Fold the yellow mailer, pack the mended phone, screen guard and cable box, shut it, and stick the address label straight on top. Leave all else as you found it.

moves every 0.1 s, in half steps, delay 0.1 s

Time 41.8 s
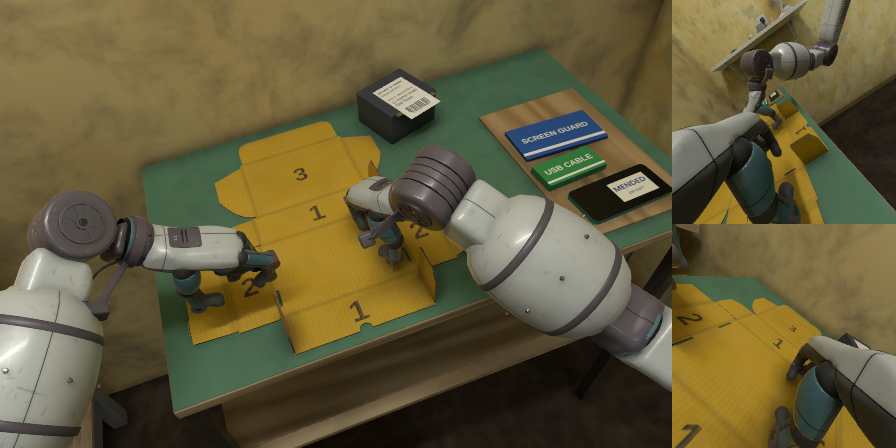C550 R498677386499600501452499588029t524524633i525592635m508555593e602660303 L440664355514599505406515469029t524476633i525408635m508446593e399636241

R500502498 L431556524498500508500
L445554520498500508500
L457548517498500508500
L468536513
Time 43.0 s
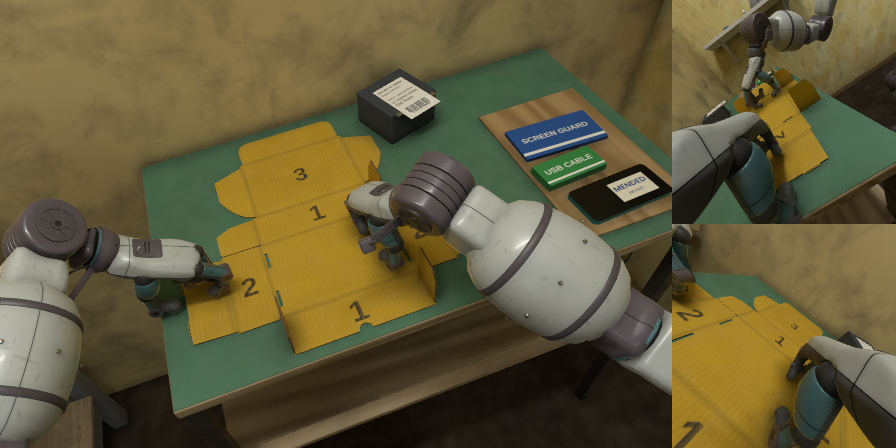C550 R498680386499600502452498588029t524524633i525592634m508555593e603661301 L423681360507600503406508468029t524476633i525408635m508446593e401636245

R502534500 L510510504
R500540500 L520508509
R500542500i500499502 L518508511
Rt501499502i500499503
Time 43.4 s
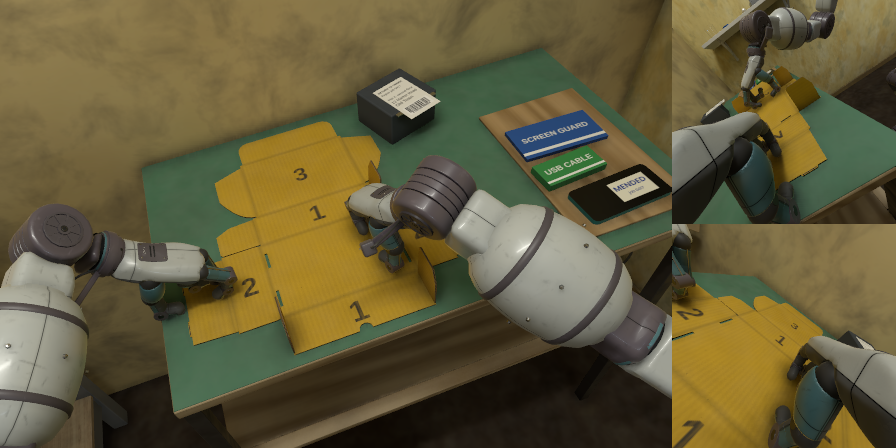C550 R498681385498600502452498588029t523525631i525593633m508555593e602661301 L425681360507600503406508468029t524476633i525408635m508446593e402637246

Rt501499503
Li499499500
Ri499499504
Rt501499503 L504500508500500496500
Rt501498503 L504490508502500490500
Rt502498503i500499504 L504482508504500486500t500498500
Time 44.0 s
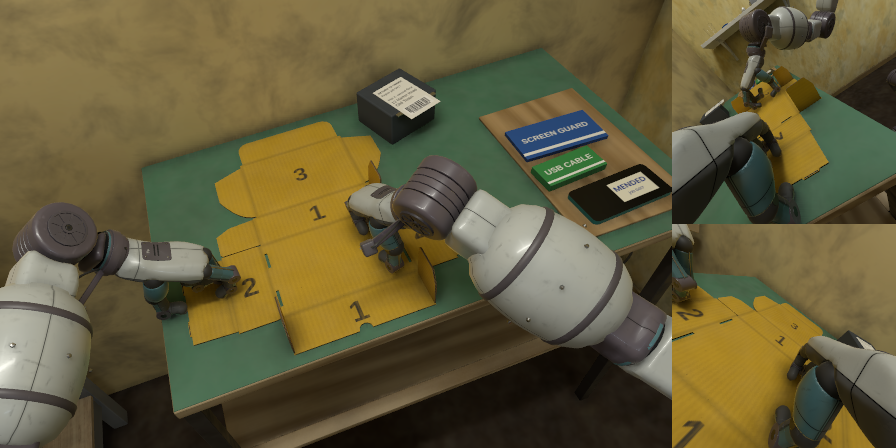C550 R498681385498600502452497588029t524525632i525593634m508555593e603661301 L425681360508600503406509468030t524477634i524408635m508446593e402637246

Rt502498504 L506474508505500484500
L506474508505500482500
Ri500499504 L508476510507500480500t500496498
Ri499500504 L510480510507502480500
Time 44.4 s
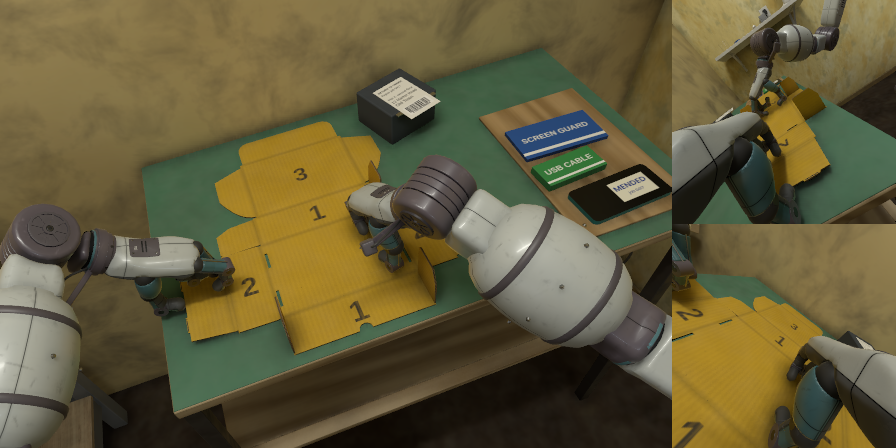C550 R498680386498600502452497588029t524524633i525592635m508555593e603661301 L426676361519598507407520468031t524478635i524407635m508446593e402638245

L510478508507502480500
L514478510505500482500t499496498
L516480511505500484500t499496498
L522478513504502486500
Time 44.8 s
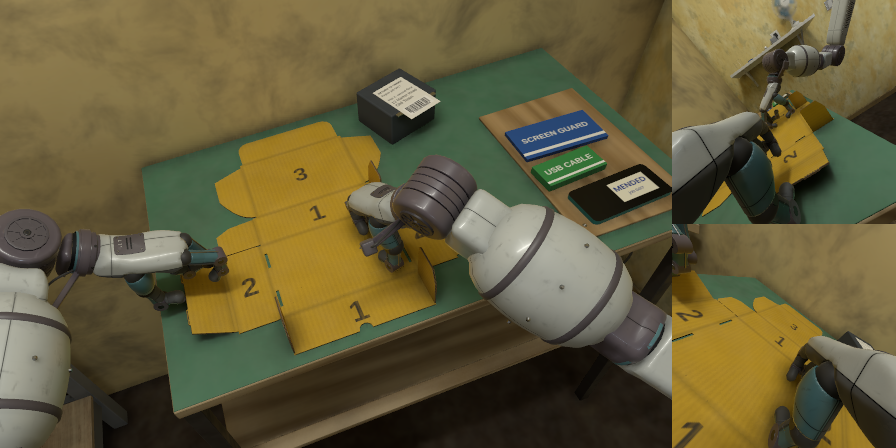C550 R498680386498600502452497588029t524524633i525591635m508555593e603661301 L427670361531594511411533469029t524476633i524407635m508446593e403639245

L524480515502502488500
Ri499501503 L527482517500500492500
L528484515500500494500
L528486515500500500500t500502501
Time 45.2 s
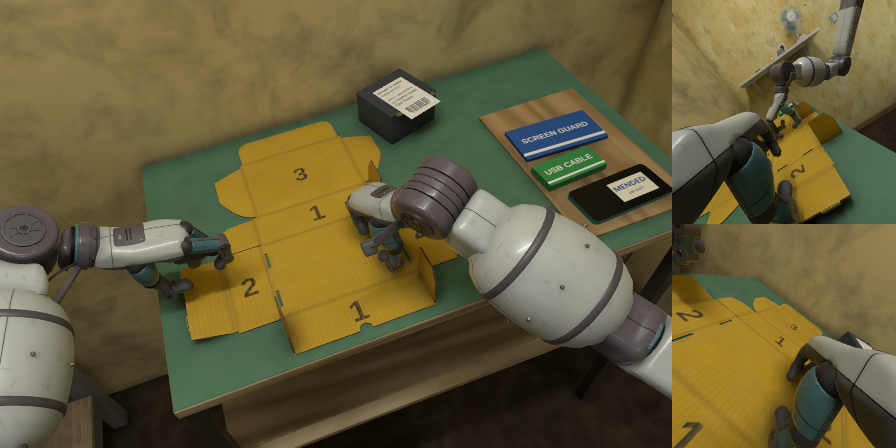C550 R498680386498600502452497588029t524524633i525591635m508555593e603661301 L433665363537592513413539470026t524473632i524407635m508446593e405641246

Rt502499503 L528488515498500506500
Ri499502503 L531494517496500510500
Rt503499503 L531496517496500510500
L525498517498500510500t500501500
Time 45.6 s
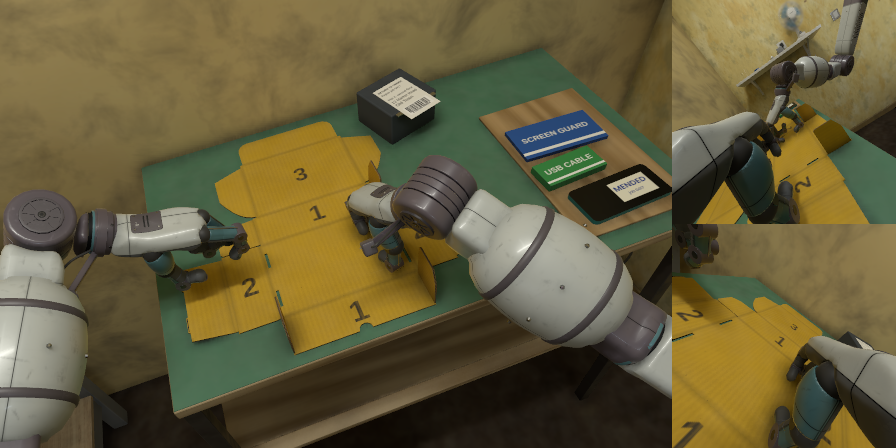C550 R498680386498600502452497588029t524524633i524592635m508555593e603661301 L439662365533594511411535470028t524475633i524407635m508446593e405640249

L520500513498500506500
L510502508
Ri499502503 L498506504
L464516495502500492500
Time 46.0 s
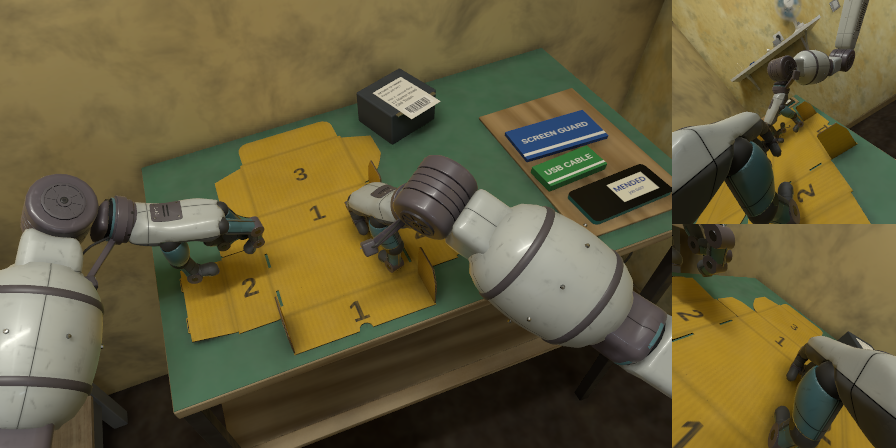C550 R498680386498600502452497588029t524524633i524592635m508555593e603661301 L442662366529595510410531469029t524476633i524407635m508446593e406640250

Ri499503503 L434528486504500486500
Rt503498503 L425536481502500492500
L434536486498500504500
L448544488494500514500
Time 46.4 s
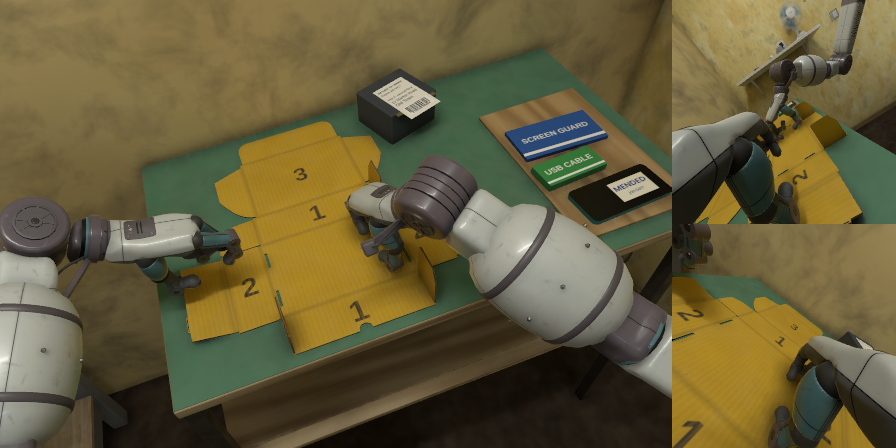C550 R498680385498600502452497588029t524524633i524592635m508555593e603661301 L431666362534593512412536470029t524476633i524407635m508446593e404640245

L460550493493500520500
L476538497494500514500
hold
L498506506
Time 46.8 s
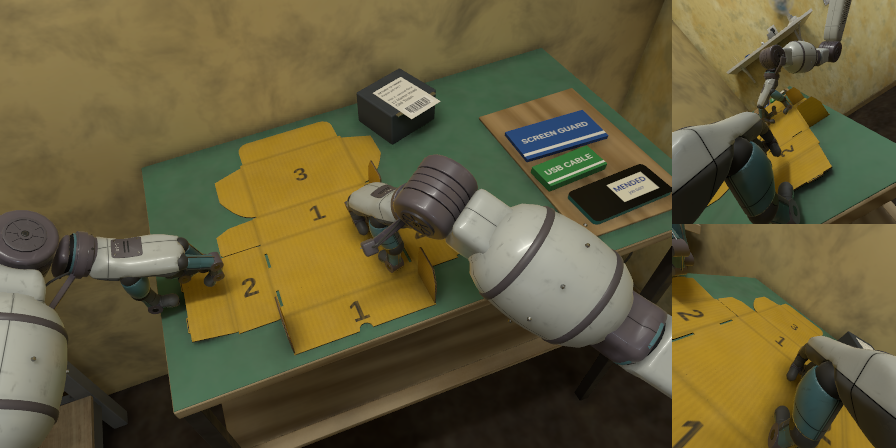C550 R498680385498600502452497588029t524524633i524592635m508555593e603661301 L424673360525596509409526469029t524476633i524407635m508446593e402638244

Ri499503503 L498504506500500502500
hold
hold
hold
